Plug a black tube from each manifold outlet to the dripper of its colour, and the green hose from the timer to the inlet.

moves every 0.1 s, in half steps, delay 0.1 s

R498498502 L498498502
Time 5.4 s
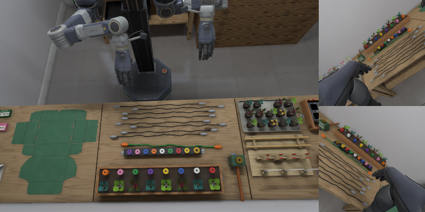C568 R458704377500600500501500400096t515488623i521606624m504606625r487607622l472604602e381672411 L546701410500600500498500600096t515512623i521394624m504394625r487393622l472396602e578698488

R498494502 L498494502
R498482504e500484500 L498482504e500484498
R498466504e500468500 L498466504e500468500
R498454504e500460500 L498454504e500456498
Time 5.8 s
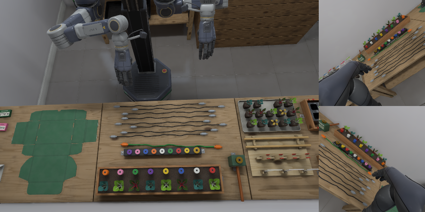C568 R458701377500600500501500400096t515488623i521606624m504606625r487607622l472604602e381670411 L546698409500600500498500600096t515512623i521394624m504394625r487393622l472396602e578696488

R498452504e502460500 L498450504e500454496
R498456502e502462500 L498456502e500460496
R498462502e500464500 L498462502e500464496
R498464502e500464498 L498464502e500464498
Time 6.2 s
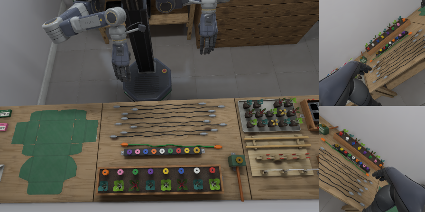C568 R458691378500600500501500400096t515488623i521606624m504606625r487607622l472604602e382659411 L546687410500600500498500600096t515512623i521394624m504394625r487393622l472396602e578685487

R498460502e500462498 L498460502e500460498
R498458502e500460500 L498456504e500458498
R498460504e500462500 L498460504e500462498
R496470504e498466498 L498470502e500468502
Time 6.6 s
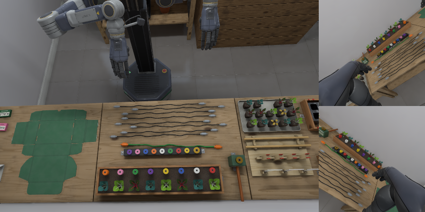C568 R458683377500600500501500400096t515488623i521606624m504606625r487607622l472604602e382653411 L546679410500600500498500600096t515512623i521394624m504394625r487393622l472396602e578678487

R498486502e498480498 L498486502
hold
hold
hold
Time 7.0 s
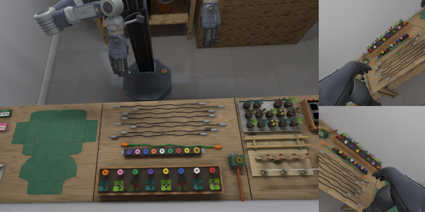C568 R458681377500600500501500400096t515488623i521606624m504606625r487607622l472604602e381648411 L546677410500600500498500600096t515512623i521394624m504394625r487393622l472396602e578674488

hold
hold
R496498504 Li499500500m500505500r500501500
Li497500500m500529496r500518501l500505503
Li496500500m501553477r501548490l503533506
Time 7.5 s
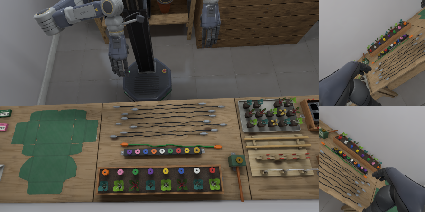C568 R458680377500600500501500400096t515488623i521606624m504606625r487607622l472604602e381648411 L546677410500600500498500600096t515512623i521394624m504397625r488394622l472396602e578674488

Li495500500m502553460r502563461l507560489
Lm502532455r502544449l507558460
Lm501511471r501518457l502530455
Lm500501489l501505469
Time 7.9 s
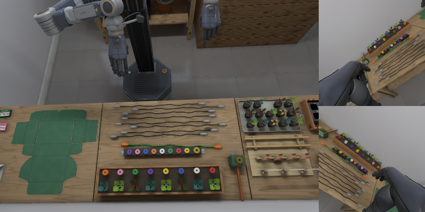C568 R458680377500600500501500400096t515488623i521606624m504606625r487607622l472604602e381648411 L546677410500600500498500600072t515512623i515395624m506456578r490460573l478463572e578674488

Lm500500497r501500494l501499491
Lr501500498l501500498
Ll501500498
Lr500500499
hold
Ll500500499
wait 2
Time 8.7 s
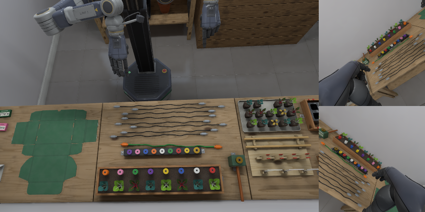C568 R458680377500600500501500400096t515488623i521606624m504606625r487607622l472604602e381648411 L546677410500600500498500600072t515512623i515395624m506456575r490460566l479461560e578674488

L494496501498502500500
L491492495494504499500
L485486488490508499500e501518474
L478480483484514500500e499528460
L473474477480518502500e498538451
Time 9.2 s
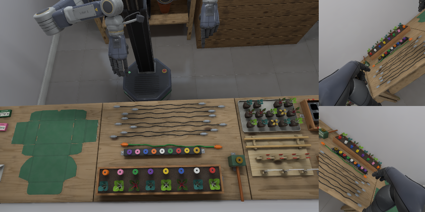C568 R458680378500600500501500400096t515488623i521606624m504606625r487607622l472604602e381648411 L543674407500600492505508600072t515512623i515395624m506456575r490460566l479461560e578677484

L469468474476520501500e495548441
L467464472470522502500e487550436
L465462472467522504500e480562427
L465460472465520508500e469568418
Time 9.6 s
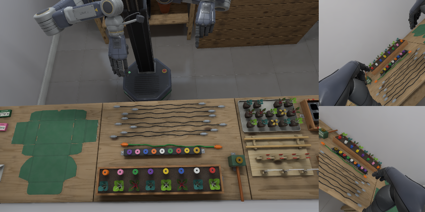C568 R458680377500600500501500400096t515488623i521606624m504606625r487607622l472604602e381648411 L538667400496597474519526595072t515512623i515395624m506456575r490460566l479461560e577685474

L469462472463520510500e459574419
L475468473462518512500e445578419
L483476476464514516500e431580421
L489488475467508520500e420580428
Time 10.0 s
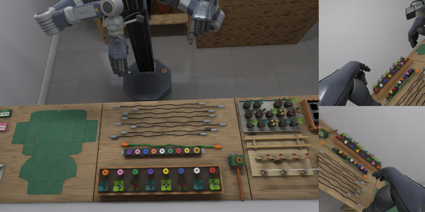C568 R458680377500600500501500400096t515488623i521606624m504606625r487607622l472604602e381648411 L531659392481583448528556578072t515512623i515395624m506456575r490460566l479461560e564705452

L497506473473504521500e409580437
L501524474479500522500e397576450
L505544472487496523500e391574465
L507564473493494521500e389568481
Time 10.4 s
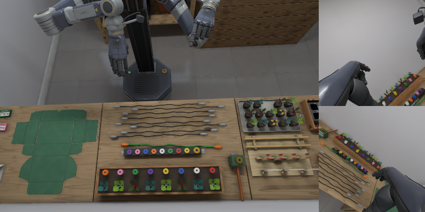C568 R458680377500600500501500400096t515488623i521606624m504606625r487607622l472604602e381648411 L532663385467569435517572568072t515512623i515395624m506456575r490460566l479461560e542722441

L507584477502492518500e390564497
L506600483510490515500e396558512
L503616490517488510500e402550525
L500628500521488507500e411546538
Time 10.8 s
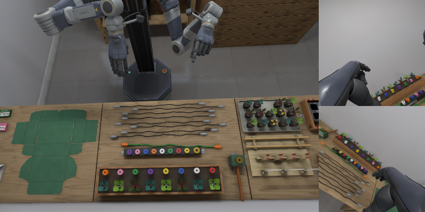C568 R458680377500600500501500400096t515488623i521606624m504606625r487607622l472604602e381648411 L533685380464568436503569572072t515512623i515395624m506456575r490460566l479461560e519735443

L499634512528488501500e422540547
L501634524530490498500e435532553
L502628534533494494500e447524554
L501618540533494492500e459520554
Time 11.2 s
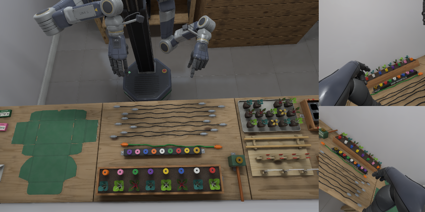C568 R458680377500600500501500400096t515488623i521606624m504606625r487607622l472604602e381648411 L534712384468579448497554584072t515512623i515395624m506456575r490460566l479461560e507741452

L503602545529496489500e468516551
L505586547525498489500e479512544
L507570545523498491500e485508539
L507554539519498490500e491506529
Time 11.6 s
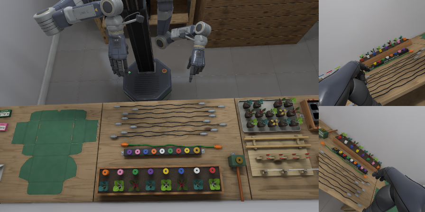C568 R458680377500600500501500400096t515488623i521606624m504606625r487607622l472604602e381648411 L535734394475590465498535594072t515512623i515395624m506456575r490460566l479461560e499745464

L505538529515500492500e493504521
L504522519509500495500e499502512
L501510510504500498500
hold
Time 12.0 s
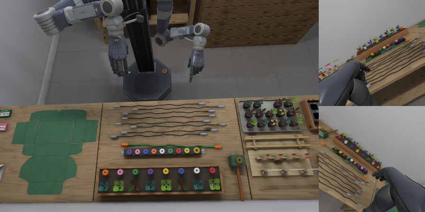C568 R458680377500600500501500400096t515488623i521606624m504606625r487607622l472604602e381648411 L537742399479594474499526596072t515512623i515395624m506456575r490460566l479461560e498746470

hold
hold
L500498502
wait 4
Ri499500500m500495500r500499500
Ri497500500m500471496r500482501l500495503
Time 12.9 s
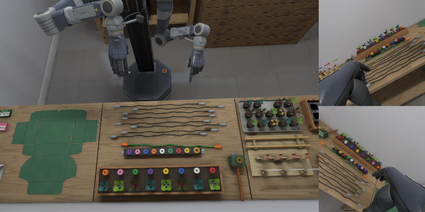C568 R458680377500600500501500400096t515488623i521606624m504606625r487607622l472604602e381648411 L537742399479594474499526597072t515512623i515395624m506456575r490460566l479461560e498746470

Ri495500500m501446477r501452490l503467506
Ri495500500m502447460r502438461l507440489
Rm502469455r502456449l507442460
Rm501490471r501482461l502470454
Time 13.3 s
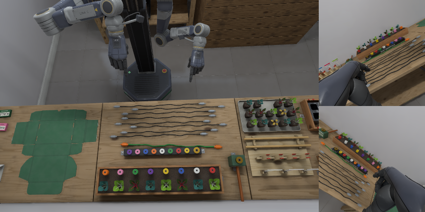C568 R458680377500600500501500400073t515488623i515605624m506546587r489542587l478544592e381648411 L537742399479594474499526597072t515512623i515395624m506456575r490460566l479461560e498746470

Rr501498480l500494469
Rl501502489
Rr500500495l500501497
Rr500500498l501500498
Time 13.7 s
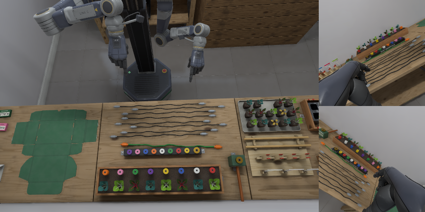C568 R458680377500600500501500400072t515488623i515605624m506544575r490540568l478539561e381648411 L537742399479594474499526597072t515512623i515395624m506456575r490460566l479461560e498746470

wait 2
R500498504
R503498506500496498500
R509496511500490496500e501516494
R514496514502486496500e503526490
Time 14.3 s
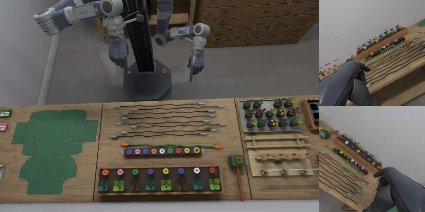C568 R459680378501600501505501400072t515488623i515605624m506544575r490540566l479539559e381649410 L537742399479594474499526597072t515512623i515395624m506456575r490460566l479461560e498746470

R518494518503482494500e505534489
R520492522501480492500e505540489
R521488525501476490500e505546489
R521486525501472488500e505552489
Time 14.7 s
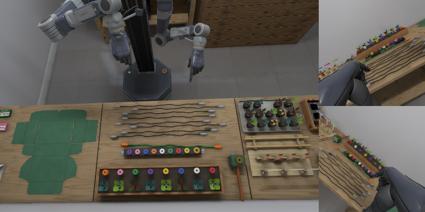C568 R463679382505600502518501402072t515488623i515605624m506544575r490540566l479539559e382655409 L537742399479594474499526597072t515512623i515395624m506456575r490460566l479461560e498746470

R519482524500470484500e509562489
R515478524498470482500e511566491
R508474519496470481500e511570493
R500472514494472479500e514578498
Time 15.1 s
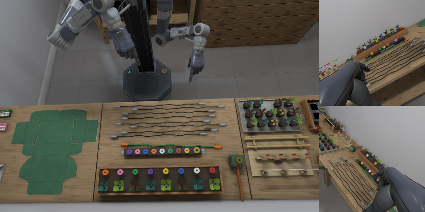C568 R468675387517599504539497408072t515488623i515605624m506544575r490540566l479539559e384668406 L537742399479594474499526597072t515512623i515395624m506456575r490460566l479461560e498746470

R491472509493474475500e518586502
R480474502491478475500e517588508
R467480492489482475500e520588514
R454486484489488475500e518592522
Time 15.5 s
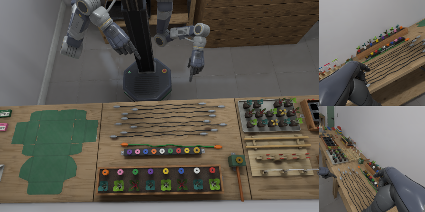C568 R465668387536593502555481419072t515488623i515605624m506544575r490540566l479539559e388690408 L537742399479594474499526597072t515512623i515395624m506456575r490460566l479461560e498746470

R442496477489494475500e521590529
R431506470487498474500e522588535
R419520466488504478500e523586541
R407534465490512483500e525580545
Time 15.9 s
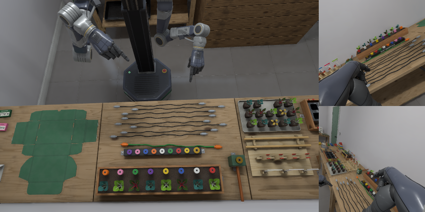C568 R451669380553585495551464422072t515488623i515605624m506544575r490540566l479539559e393710415 L537742399479594474499526597072t515512623i515395624m506456575r490460566l479461560e498746470

R401550468491516487500e522576551
R395566471493520491500e519572557
R390580479496524496500e519566561
R386590491500526500500e519560561
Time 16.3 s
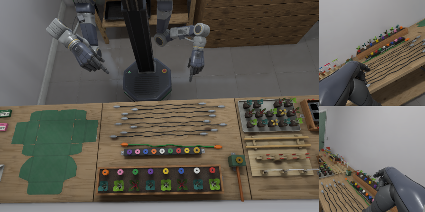C568 R431681373558580484537456418072t515488623i515605624m506544575r490540566l479539559e397722424 L537742399479594474499526597072t515512623i515395624m506456575r490460566l479461560e498746470

R387598503502526504500e517554562
R389602515505526509500e513548562
R394602526509526511500e511540562
R399600536510526515500e511534560
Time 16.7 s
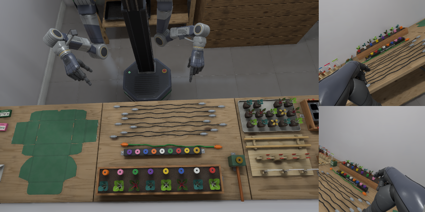C568 R406703374551582475522459411072t515488623i515605624m506544575r490540566l479539559e400735438 L537742399479594474499526597072t515512623i515395624m506456575r490460566l479461560e498746470

R406594547512524518500e510530556
R413586554514522516500e506524551
R423578557514518516500e505520547
R431568558514516516500e505516543
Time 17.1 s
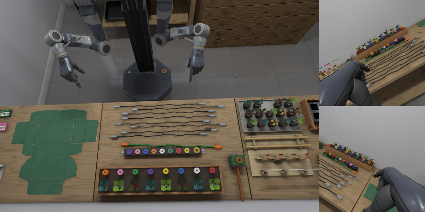C568 R385724384537590475509470405072t515488623i515605624m506544575r490540566l479539559e402742451 L537742399479594474499526597072t515512623i515395624m506456575r490460566l479461560e498746470

R441556555512512516500e504512537
R452546551512510514500e502508530
R463536544511508511500e501508524
R472526535507506509500e502506518
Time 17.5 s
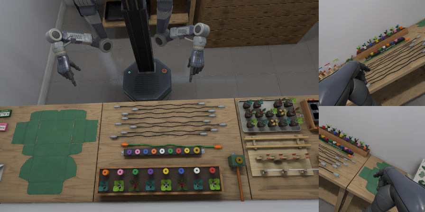C568 R371737397524595481503480402072t515488623i515605624m506544575r490540566l479539559e403745462 L537742399479594474499526597072t515512623i515395624m506456575r490460566l479461560e498746470

R481516524505504507500
R491508511 L500498502
R498502504
hold
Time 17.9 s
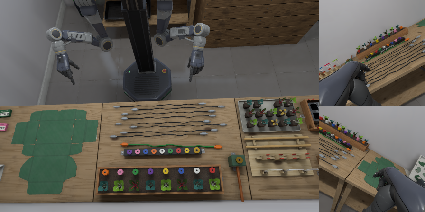C568 R369739400521596483502482402072t515488623i515605624m506544575r490540566l479539559e403745463 L537742399479594474499526597072t515512623i515395624m506456575r490460566l479461560e498746470

hold
hold
hold
R500496504
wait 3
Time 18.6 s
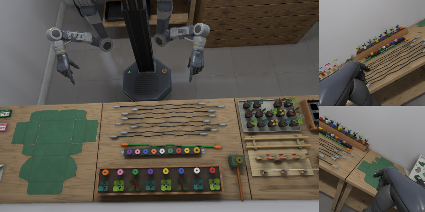C568 R369739400521596483502482402072t515488623i515605624m506544575r490540566l479539559e403745463 L537742399479594474499526597072t515512623i515395624m506456575r490460566l479461560e498746470

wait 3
B502501500
B508505500
R502500500 B517511500
B528517500
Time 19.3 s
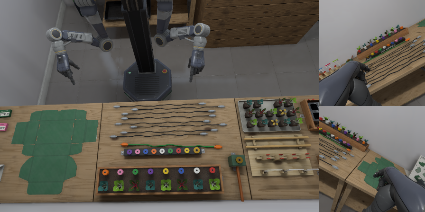C568 R370739397521596483502482402072t515488623i515605624m506544575r490540566l479539559e405745460 L538741397480594474499526596072t515512623i515395624m506456575r490460566l479461560e500746466

B537523500
B545528500
B550531500
B553533500
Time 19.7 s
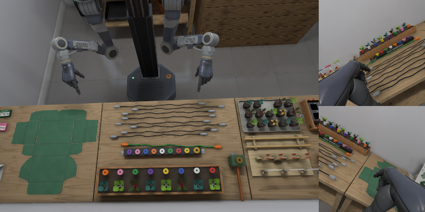C568 R383739378521596483502482402072t515488623i515605624m506544575r490540566l479539559e417745441 L551742377479594474499526597072t515512623i515395624m506456575r490460566l479461560e512746447

B553533500
B553533500
B550531500
B545528500
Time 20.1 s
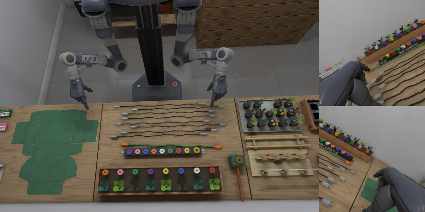C568 R398739354521596483502483402072t515488623i515605624m506544575r490540566l479539559e432745418 L566742354479594475499526597072t515512623i515395624m506456575r490460566l479461560e527746424

B538524500
B530519500
B521512500
B510506500
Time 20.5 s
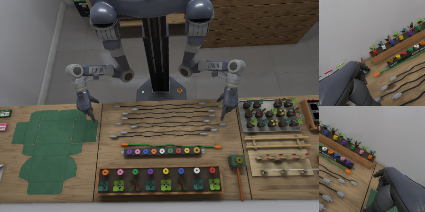C568 R407739341521596483502483402072t515488623i515605624m506544575r490540566l479539559e439745406 L574742341479594475499526597072t515512623i515395624m506456575r490460566l479461560e535746413

hold
hold
hold
hold
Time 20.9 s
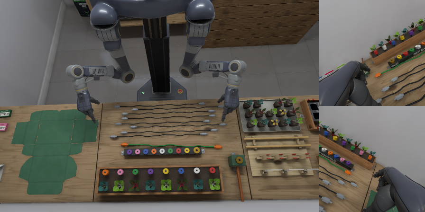C568 R406739341521596483502482402072t515488623i515605624m506544575r490540566l479539559e441745404 L574741341479594474499526597072t515512623i515395624m506456575r490460566l479461560e536746410

hold
hold
hold
hold
